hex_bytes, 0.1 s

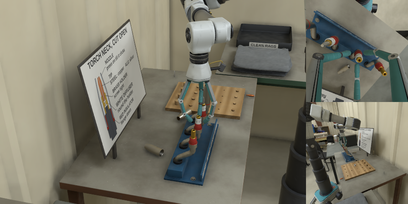R 136 705 1174, 2 100 -4, -24 -3 -97, 41, tips 0 -26 199, 24 14 199, -23 14 200. Base. Camera 869, -1 48 88, 100 2 0

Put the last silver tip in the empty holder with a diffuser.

8038037A6800800800C41800800800800800800800800800800800800
